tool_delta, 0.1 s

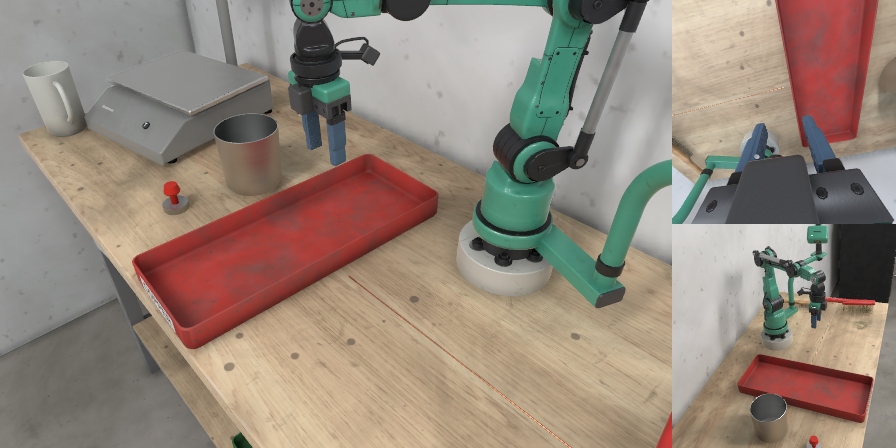R -27 325 582, 4 100 3, -60 0 80, 41. Camera 568, -2 61 79, 100 4 0

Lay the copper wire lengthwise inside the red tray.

R507476514499497481500
